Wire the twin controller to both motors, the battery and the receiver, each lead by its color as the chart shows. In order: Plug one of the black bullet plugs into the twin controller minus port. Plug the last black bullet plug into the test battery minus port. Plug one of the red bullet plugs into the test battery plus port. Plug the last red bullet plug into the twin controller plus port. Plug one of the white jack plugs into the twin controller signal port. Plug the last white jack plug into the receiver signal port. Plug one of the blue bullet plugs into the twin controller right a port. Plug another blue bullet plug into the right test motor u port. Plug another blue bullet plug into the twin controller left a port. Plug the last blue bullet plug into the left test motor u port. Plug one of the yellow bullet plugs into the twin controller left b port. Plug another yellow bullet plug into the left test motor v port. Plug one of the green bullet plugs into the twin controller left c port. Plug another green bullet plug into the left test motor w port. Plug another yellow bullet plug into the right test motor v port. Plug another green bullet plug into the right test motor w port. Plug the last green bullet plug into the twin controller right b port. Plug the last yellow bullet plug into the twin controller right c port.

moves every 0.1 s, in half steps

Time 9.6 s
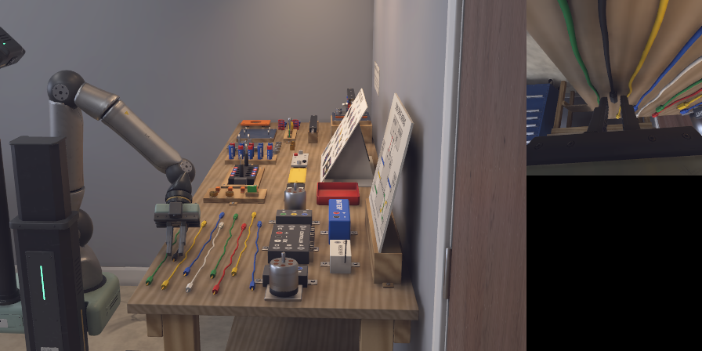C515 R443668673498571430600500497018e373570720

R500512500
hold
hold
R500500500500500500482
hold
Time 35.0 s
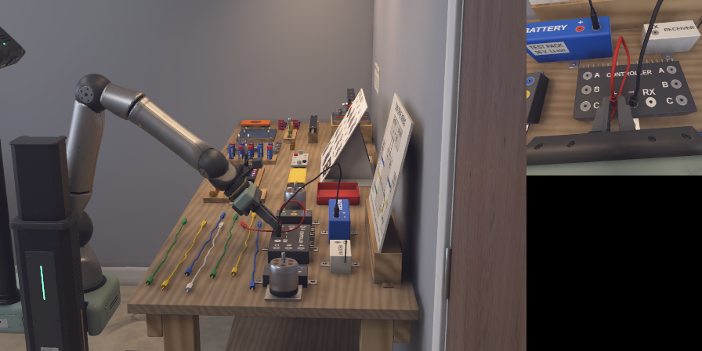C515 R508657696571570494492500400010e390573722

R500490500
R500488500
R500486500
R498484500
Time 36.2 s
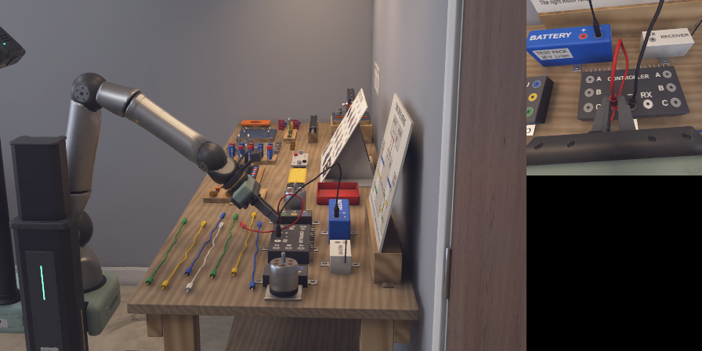C515 R507653696571570494492500400010e387572722

R454498495
R460500491
R474502493
R488502496
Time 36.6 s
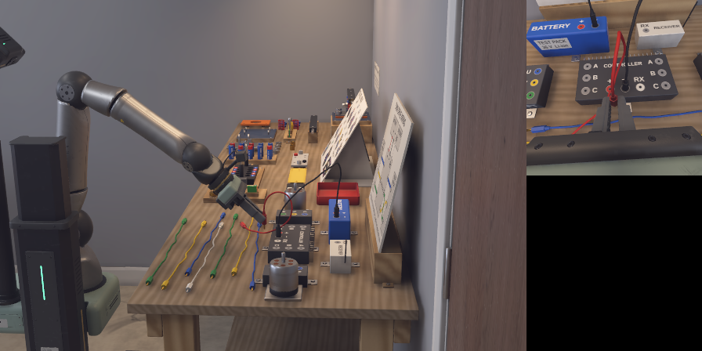C515 R498653694572570494492500400010e379571720

hold
hold
R516506510
R533512521
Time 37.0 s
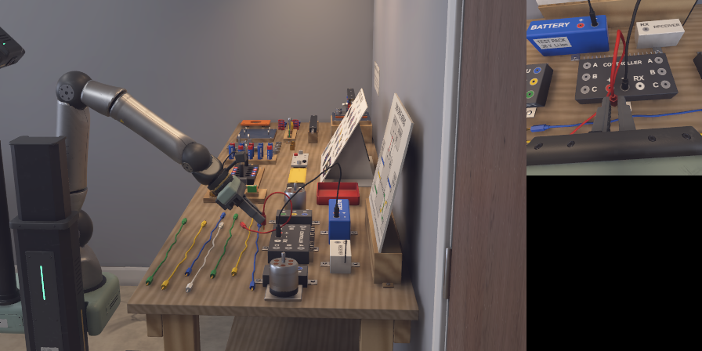C515 R499653695571570494492500400010e380571720

R543512537
R545506547
R541500539
R531498521
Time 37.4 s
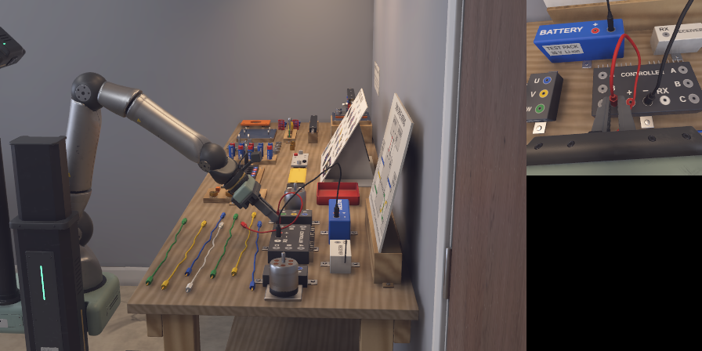C515 R509655703571570494492499400010e388572724

R510498490
R493498464
R487496458
R491496468
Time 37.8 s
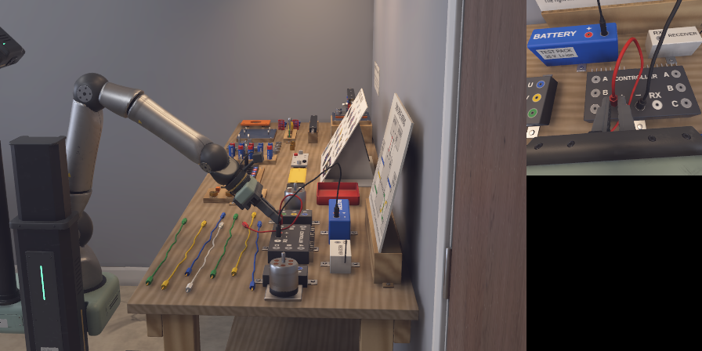C515 R509654698571570494492500400010e389572722

R495498482
hold
hold
hold
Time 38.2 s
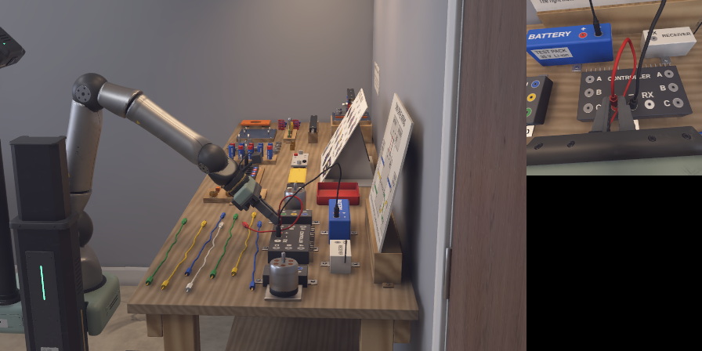C515 R508654696571570494492500400010e389572722

R500476500500508500500
R502452502500516500500
R510440506500522500500
R522440505500526500500
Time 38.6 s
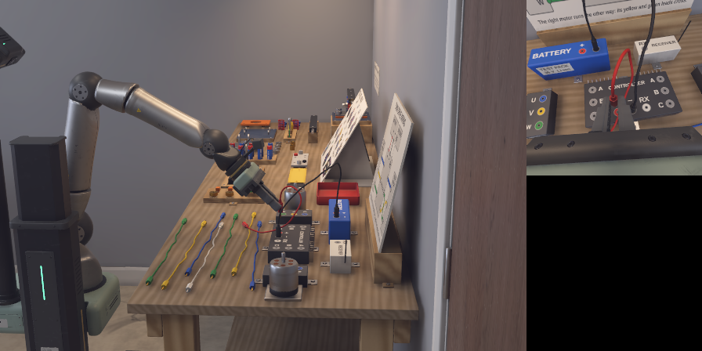C515 R510644697570570485480500402010e386572724

R542444511500534500500
R573456520500542500500e570522564
R597472529500544498500
R605488531500544498500
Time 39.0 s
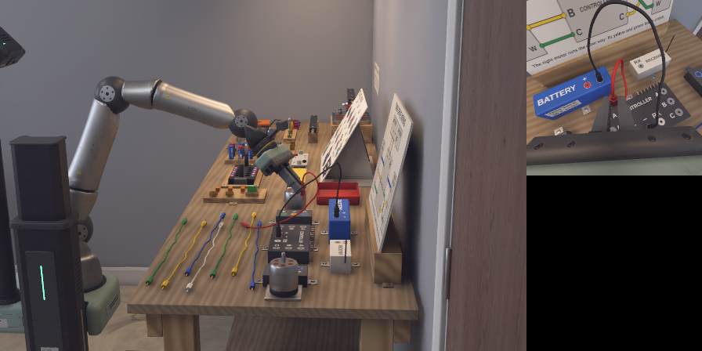C515 R527635701562570465451500413010e400577737

R599498533500538498500
R587504527500526498500
R567512520500516498500
R546528513
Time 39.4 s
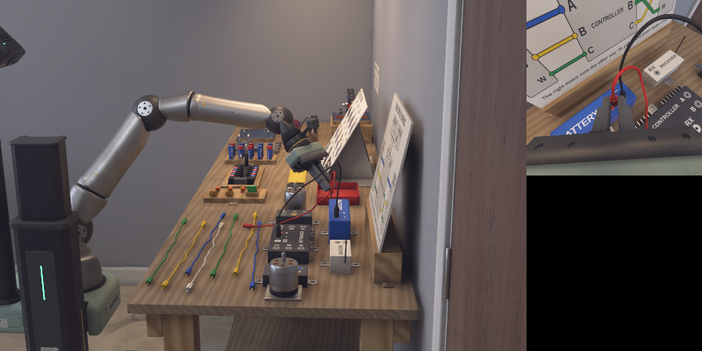C515 R544637707555570454435500424010e421592749

R526536509
R510536502
R500526500
R498512500
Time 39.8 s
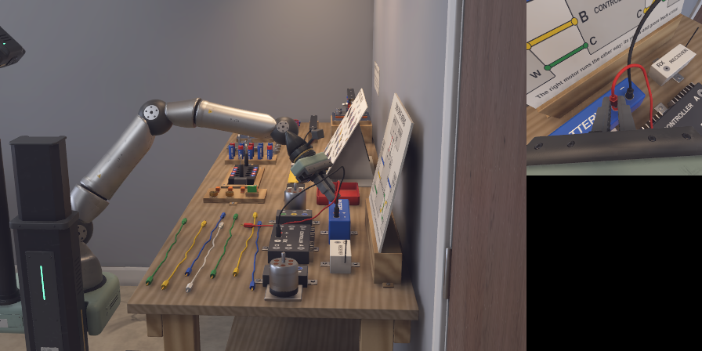C515 R546644708555570454436500423010e425595751

hold
hold
hold
hold
R502506498500500502500
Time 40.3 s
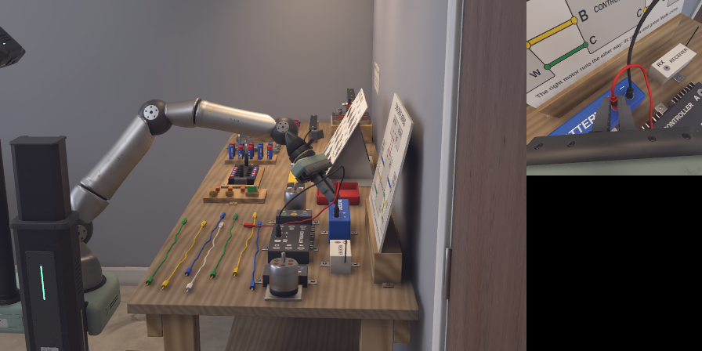C515 R546644708555570454436500423010e425595751

R502514496
R502516498
R500512500
R500512500
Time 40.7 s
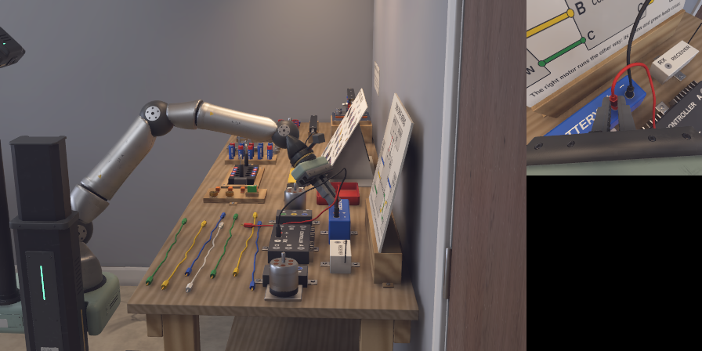C515 R546647707554570454436500423010e426596751

R500514500
R500518500
R500520500
R500522500502500504500
